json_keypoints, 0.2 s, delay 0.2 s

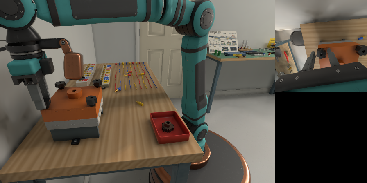R 584 420 145, 0 0 -100, 40 -92 0, 40. Camera 273 731 349, 14 -88 -45, -99 -15 -1
{"arm": {"points": [584.4, 420.1, 265.2, 572.3, 447.6, 145.2, 596.4, 392.9, 145.1]}}

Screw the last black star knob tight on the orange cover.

{"arm": {"points": [584.2, 419.7, 264.6, 588.1, 428.8, 144.6, 580.1, 410.5, 144.6]}}
